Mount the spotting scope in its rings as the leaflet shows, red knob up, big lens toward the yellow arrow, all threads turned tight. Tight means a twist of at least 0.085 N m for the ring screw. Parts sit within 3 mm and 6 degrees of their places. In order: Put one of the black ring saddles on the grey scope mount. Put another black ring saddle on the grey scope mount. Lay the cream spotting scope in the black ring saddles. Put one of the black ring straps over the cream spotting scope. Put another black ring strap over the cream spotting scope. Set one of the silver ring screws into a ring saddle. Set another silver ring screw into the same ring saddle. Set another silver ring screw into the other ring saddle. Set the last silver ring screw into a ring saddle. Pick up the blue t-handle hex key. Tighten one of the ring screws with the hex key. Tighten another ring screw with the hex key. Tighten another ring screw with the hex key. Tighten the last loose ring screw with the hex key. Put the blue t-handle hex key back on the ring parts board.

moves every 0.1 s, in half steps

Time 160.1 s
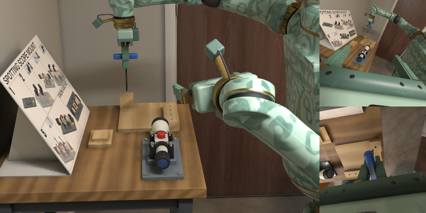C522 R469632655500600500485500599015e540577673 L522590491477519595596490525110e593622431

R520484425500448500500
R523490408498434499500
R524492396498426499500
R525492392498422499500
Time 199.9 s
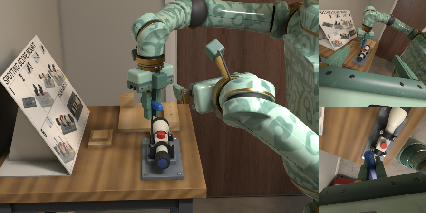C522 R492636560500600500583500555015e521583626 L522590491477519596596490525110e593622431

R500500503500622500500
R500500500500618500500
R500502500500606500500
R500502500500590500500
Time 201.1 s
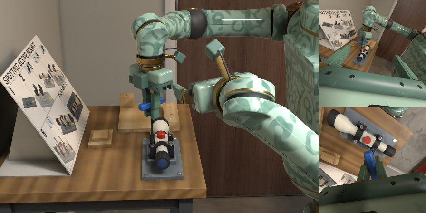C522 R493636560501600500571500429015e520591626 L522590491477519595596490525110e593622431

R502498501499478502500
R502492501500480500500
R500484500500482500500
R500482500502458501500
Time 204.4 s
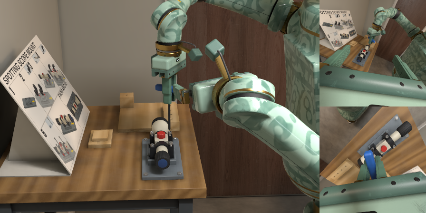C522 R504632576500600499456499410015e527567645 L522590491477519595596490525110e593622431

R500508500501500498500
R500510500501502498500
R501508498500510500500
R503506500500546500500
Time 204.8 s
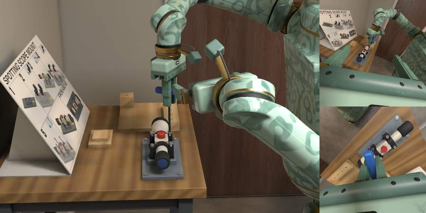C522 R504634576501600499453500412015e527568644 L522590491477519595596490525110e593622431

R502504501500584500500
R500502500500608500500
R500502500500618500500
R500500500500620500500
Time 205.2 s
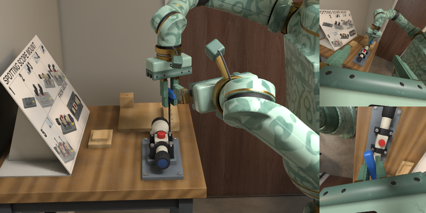C522 R504634576500600499406500465015e526571645 L522590491477519595596490525110e593622431

R500500500499620502500
R500500500499622502500
R499500502500622500500e496522505
R499500502500622500500
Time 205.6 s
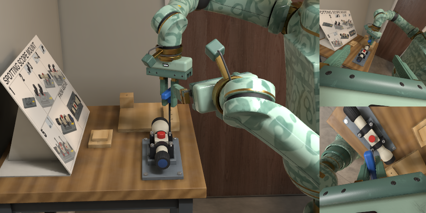C522 R504634576500600499414500551015e526574646 L522590491477519595596490525110e593622431

R499500502500622500500
R499500502500622500500
R500500500502620501500
R500500500502620501500
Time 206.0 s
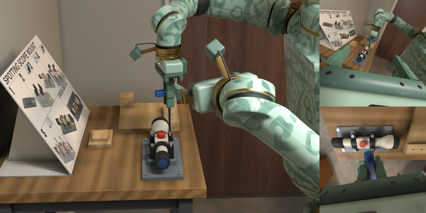C522 R503634576500600500486500599015e525578646 L522590491477519595596490525110e593622431

R502500501502620501500
R500500503499620502500
R500500503499622502500
R499500502500622500500
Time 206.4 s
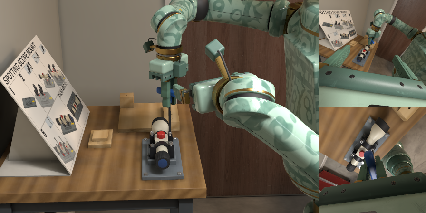C522 R504634577500600500568501573015e524583646 L522590491477519596596490525110e593621431

R500500500503620500500e497530498
R500500500502622501500
R502500501500620500500
R500500503499614502500
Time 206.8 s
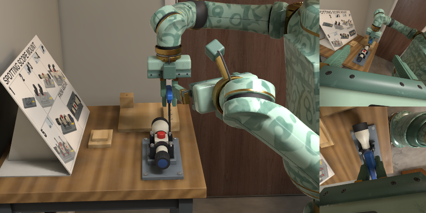C522 R504635577501600500600500492015e524589645 L522590491477519596596490525110e593622431

R500500500500602500500
R500500500500564500500
hold
hold
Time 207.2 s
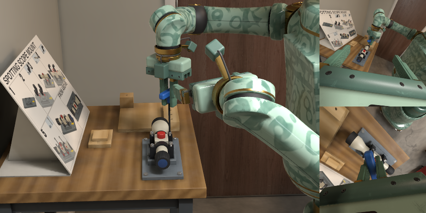C522 R504635577501600500585499447015e524592645 L522590491477519595596490525110e593622431

hold
R500492500502488501500
R500484500502472501500
R502484501500440500500
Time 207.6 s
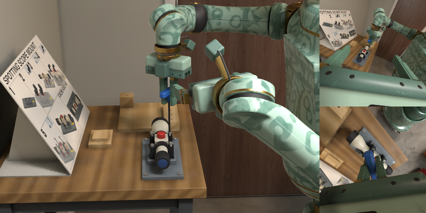C522 R503633577501600501589500455015e524591645 L522590491477519596596490525110e593622431

R502492501500412500500
R502496501500392500500
R500498500500384500500
R500498500500380500500
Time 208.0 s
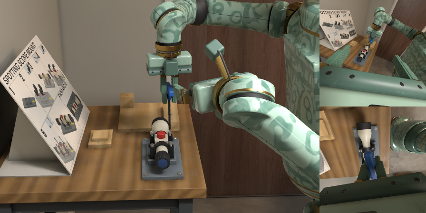C522 R504632577500600501596500528015e524585645 L522590491477519596596490525110e593622431

R500498500500380500500
R501498498500380500500
R501498498500380500500
R500498500500378500500
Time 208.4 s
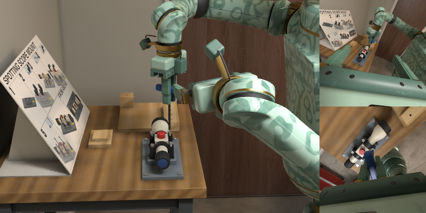C522 R503632576499600501539500592015e525579645 L522590491477519596596490525110e593622431

R502498501498378499500
R502498501498380499500
R503500500500380500500
R501500498500380500500
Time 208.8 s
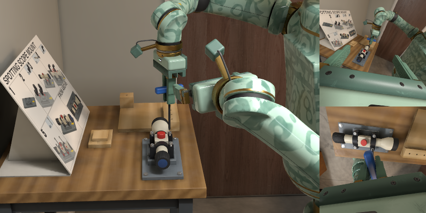C522 R504632576499600500453500588015e526575646 L522590491477519596596490525110e593622431

R501500498500378500500
R500498500500380500500
R502498501500380500500
R502498501500378500500
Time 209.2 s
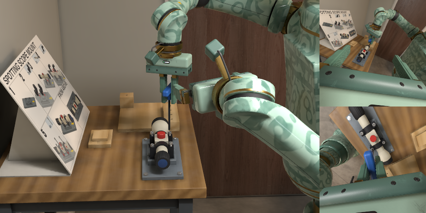C522 R503632576499600499402499519015e526571645 L522590491477519596596490525110e593622431

R503498500500378500500
R503498500500380500500
R502500501501378498500
R502500501501378498500
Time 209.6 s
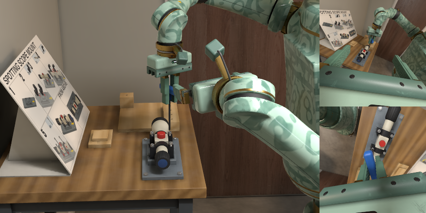C522 R504632576500600499424499435015e527568645 L522590491477519596596490525110e593622431

R502498501500380500500
R502498501500386500500
R502500501501400498500
R500498500501438498500
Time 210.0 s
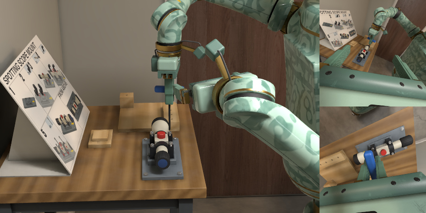C522 R504632576500600500497500400015e528566644 L522590491477519595596490525110e593622431

R500498500500478500500
hold
R502500501
R502500501500500500500
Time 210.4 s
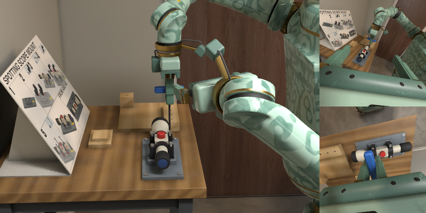C522 R504632576500600500507500400015e528566644 L522590491477519595596490525110e593622431

hold
R500502500
R500506500
R500508500
R502508501501502498500
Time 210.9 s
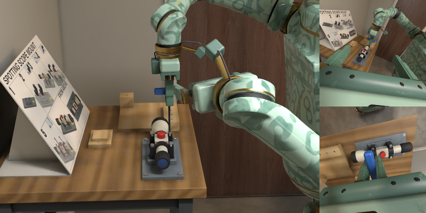C522 R504634576501600500507500400015e527566644 L522590491477519595596490525110e593622431

R503506500500528500500
R501504498500574500500e495518504
R500502500500606500500
R500500500500616500500
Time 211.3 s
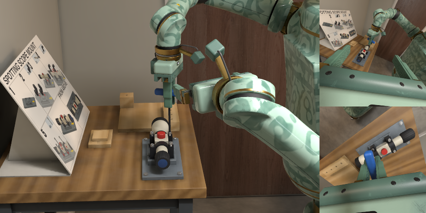C522 R504634576501600500461500408015e527569644 L522590491477519595596490525110e593622431

R500500500499620502500
R500500500499622502500
R500500500499620502500
R500500500500620500500
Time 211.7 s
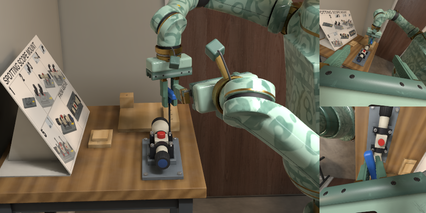C522 R504635576500600499404500472015e526572645 L522590491477519595596490525110e593622431

R500500500500620500500
R500500500502622501500
R500500500500622503500
R500500500499620502500
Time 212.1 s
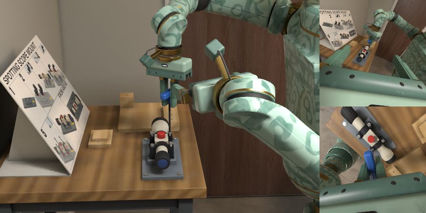C522 R504635576499600500418500557015e525575645 L522590491477519595596490525110e593622431

R499500502499622502500
R500500500500620500500
R500500500500620500500
R500500500502620501500
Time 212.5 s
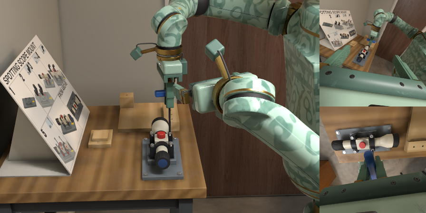C522 R503635576499600500493500600015e525578646 L522590491477519595596490525110e593622431

R502500501500622503500
R502500501499622502500e496532499
R500500503499622502500
R499500502500622500500
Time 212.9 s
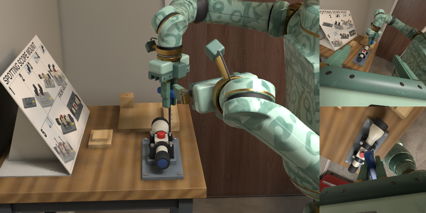C522 R504635576499600501574500568015e524584645 L522590491477519595596490525110e593622431

R500500500500620500500
R502500501502620501500
R502500501500620503500
R502500501499618502500
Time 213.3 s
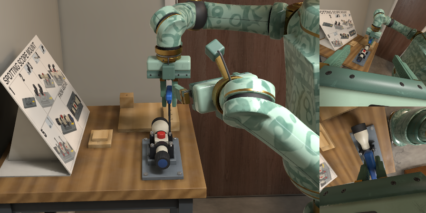C522 R504635576500600501599500486015e523589645 L522590491477519595596490525110e593622431

R500500500500592500500
R500500500500544500500
hold
hold
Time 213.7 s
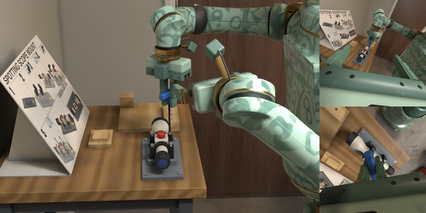C522 R504635577501600501585500447015e523592644 L522590491477519595596490525110e593622431

hold
hold
R500502500
hold
hold
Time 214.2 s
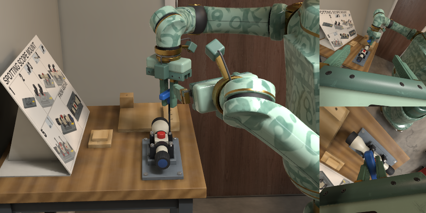C522 R504635577501600501585500447015e523592644 L522590491477519595596490525110e593622431

hold
R502494501500488500500
R502486501499472502500
R500486500499442502500
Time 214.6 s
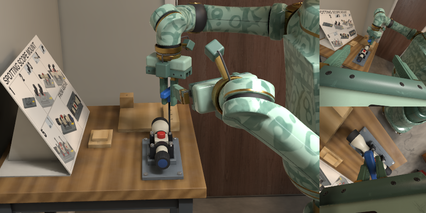C522 R504633577500600501592500460015e523591645 L522590491477519596596490525110e593622431

R500492500500412500500
R500496500501392498500
R500496500500384500500
R500498500498380499500
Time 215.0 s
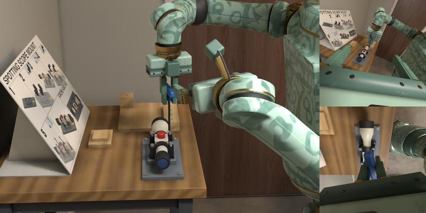C522 R503633576500600501592500538015e524585645 L522590491477519596596490525110e593622431

R502498501498380499500
R500498500500380500500
R500498500499378502500
R500500500500378500500
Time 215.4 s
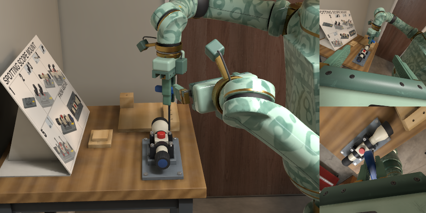C522 R503633576499600500528500596015e525580646 L522590491477519596596490525110e593622431

R502500501500380500500
R501498498500380500500
R503498500498380499500
R501498498498380499500
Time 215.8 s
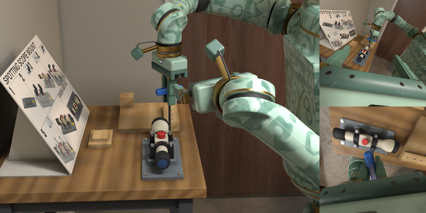C522 R504633576499600499443500582015e525575646 L522590491477519596596490525110e593622431

R502500501500380500500
R502498501499378502500
R503498500498380499500
R500498500500380500500
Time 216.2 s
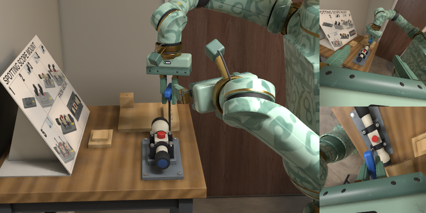C522 R504633576500600499400500508015e526572646 L522590491477519596596490525110e593622431

R502500501500378500500
R502500501500378500500
R502498501500378500500
R502498501500380500500
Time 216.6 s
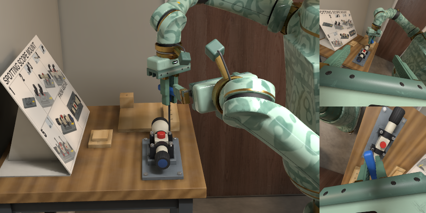C522 R504633576500600499432499427015e527569645 L522590491477519596596490525110e593622431

R502498501500380500500
R503500500501386498500
R502500501501400498500
R500498500500438500500
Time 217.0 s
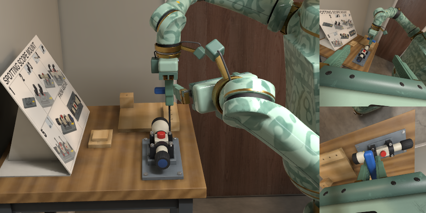C522 R504633576501600500502500400015e527566644 L522590491477519596596490525110e593622431

hold
R502500501500496500500
hold
hold
R500502500
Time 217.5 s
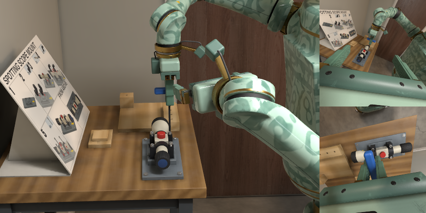C522 R504633576501600500507500400015e527566644 L522590491477519596596490525110e593622431

R500504500
R502506501500502500500
R502506501500510500500
R502504501500546500500
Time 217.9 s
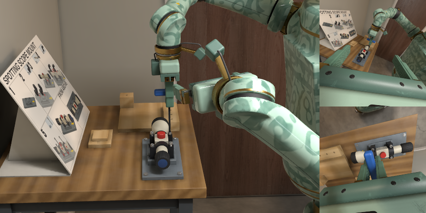C522 R504634576501600500504500400015e527567644 L522590491477519595596490525110e593622431

R501502498500584500500
R501502498500608500500e495518504
R501502498500618500500
R500502500500620500500
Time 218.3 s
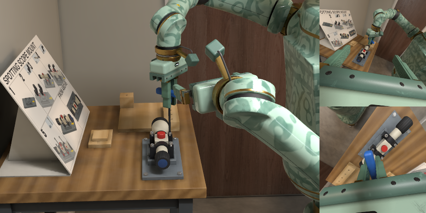C522 R504635576501600499436500423015e526570645 L522590491477519595596490525110e592622431

R500500500500620500500
R500500500500620500500
R500500500502622501500
R500500500502622501500
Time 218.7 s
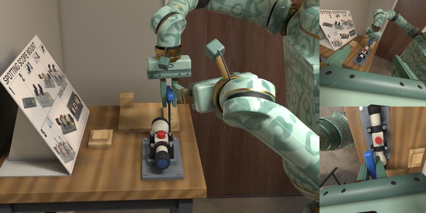C522 R504635576501600499400501501015e526573645 L522590491477519595596490525110e593622431

R500500500500620503500
R502500501500622503500
R500500500499620502500e496526505
R499500502500622500500
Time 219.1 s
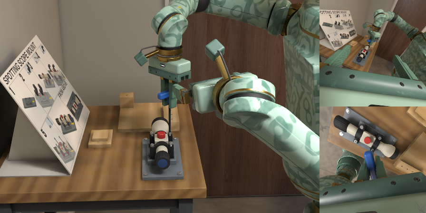C522 R504635576499600500438500579015e525576646 L522590491477519596596490525110e593622431

R499500502500622500500
R502500501500620500500
R502500501502620501500
R502500501502620501500
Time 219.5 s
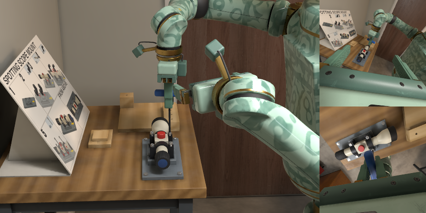C522 R503635576499600501523500597015e524581646 L522590491477519596596490525110e593622431

R502500501502622501500
R502500501500622500500
R502500501500620500500
R502500501500614500500
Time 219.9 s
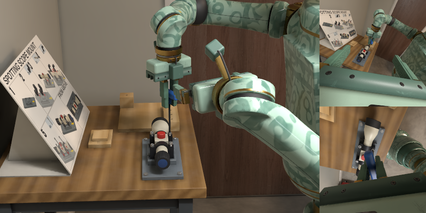C522 R504635576500600501590499543015e524586645 L522590491477519595596490525110e593622431

R502500501500602500500
R502500501500564500500
hold
hold
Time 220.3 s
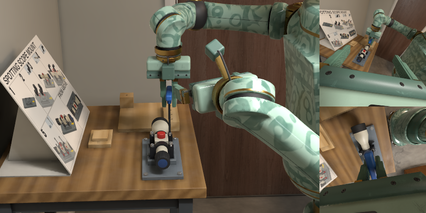C522 R504635577501600501600499496015e524589645 L522590491477519595596490525110e593622431

hold
R502492501500488500500
R502484501500474500500
R502484501500450500500
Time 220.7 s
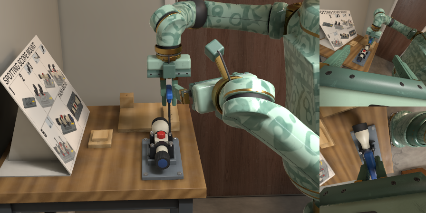C522 R504634577501600501600499505015e524587645 L522590491477519596596490525110e593622431

R500492500500426500500
R500496500499402502500
R500498500497388500500
R500498500500382500500
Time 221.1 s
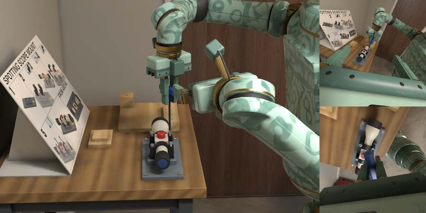C522 R504633577500600500574500567015e524582646 L522590491477519596596490525110e593622431

R500498500500380500500
R501498498500380500500
R501500498500380500500e503486502
R501498498500378500500
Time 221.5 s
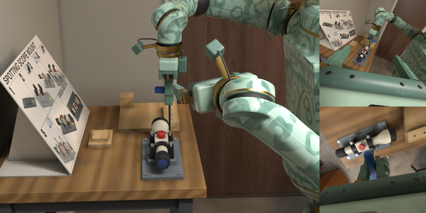C522 R503633576499600500496500600015e525578646 L522590491477519596596490525110e593622431

R501500498498378499500
R502500501498380499500
R502498501497380500500
R502498501499378502500
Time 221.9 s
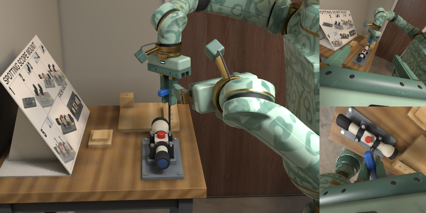C522 R504633576500600498419501559015e526574646 L522590491477519596596490525110e593622431

R503498500500378500500
R503500500500380500500
R502498501500380500500
R502498501500378500500
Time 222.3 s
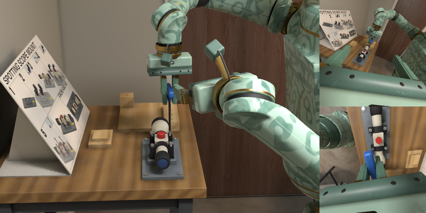C522 R504633576500600498403500474015e526571646 L522590491477519596596490525110e593622431

R502498501500382500500
R500500500500396500500
R502500501500414500500
R502498501500450500500
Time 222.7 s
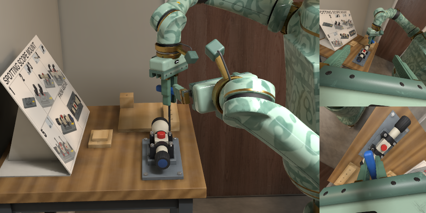C522 R504633576501600499449499414015e527568645 L522590491477519596596490525110e593622431

R502498501500482500500
hold
hold
R501504498500500500500
